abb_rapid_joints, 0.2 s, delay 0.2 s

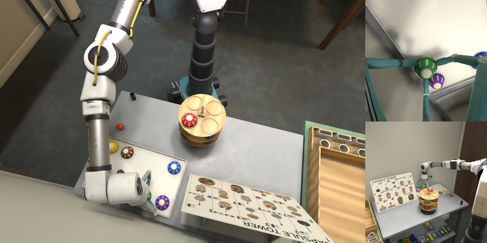R joints 68 41 -79 32 -96 73 82, 657 -464 18, 0 0 -100, 4 100 0, 48, tips 0 -30 168, 27 16 170, -27 16 170. Torso joints 420. Base. Camera 764 -328 879, -40 10 -91, 27 96 -1
MoveAbsJ [68.3,41.1,-79.0,31.6,-96.0,73.5,82.4], vmax, fine, tool0;
g_MoveTo 48.5;
Set_thumb [0.0,-29.8,168.2];
Set_index [27.0,15.7,169.7];
Set_middle [-26.7,15.5,169.7];
Set_torso [420.0];
Set_base [0.0,0.0,0.0];

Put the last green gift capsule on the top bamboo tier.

MoveAbsJ [70.3,54.4,-79.9,60.0,-97.1,78.4,90.7], vmax, fine, tool0;
g_MoveTo 33.5;
Set_thumb [0.0,-22.8,166.0];
Set_index [17.0,9.7,165.6];
Set_middle [-15.8,9.6,165.5];
